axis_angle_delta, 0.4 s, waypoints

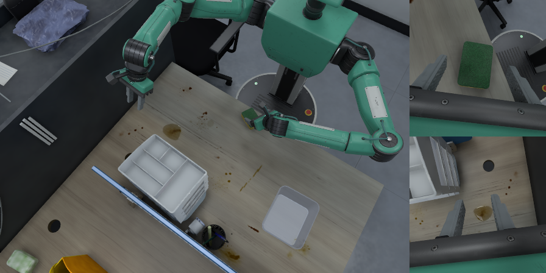R 798 -321 415, 37 -3 -93, -7 -100 0, 40. L 437 11 100, -32 -60 -73, -88 47 1, 90. Camera 1065 191 1311, -31 -24 -92, -57 82 -2

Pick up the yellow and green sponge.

right position: 0.0 0.0 -0.9
left position: 0.0 0.0 -0.9
